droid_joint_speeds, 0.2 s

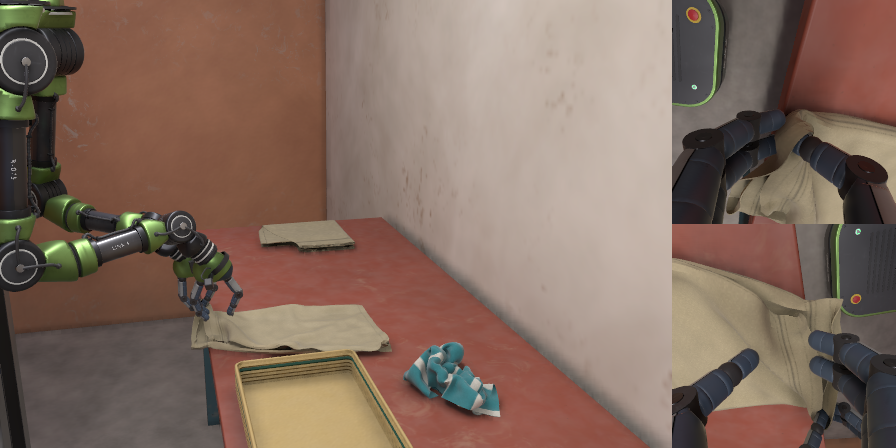R joints -25 -14 110 -19 -57 -141, 430 -74 886, 7 13 -99, -99 11 -5, 40, tips 0 -29 145, 12 28 147, -12 28 147. L joints -35 -19 105 -39 -51 -120, 398 74 843, 18 -5 -98, 97 15 17, 0, tips 0 5 142, 12 -8 145, -12 -8 145. Torso joints 735. Base. Camera 337 -1616 1539, 23 93 -28, 97 -24 0

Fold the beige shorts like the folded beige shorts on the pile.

[-0.07, -0.02, -0.05, -0.09, 0.06, 0.05, 0.76, 0.000, 0.038, -0.010, 0.000, -0.030, -0.005, 0.000, -0.029, -0.005, 0.00, 0.00, 0.00, 0.00, 0.00, 0.00, 1.00, 0.000, 0.000, 0.000, 0.000, 0.000, 0.000, 0.000, 0.000, 0.000, 0.000, 0.000, 0.000, 0.00]
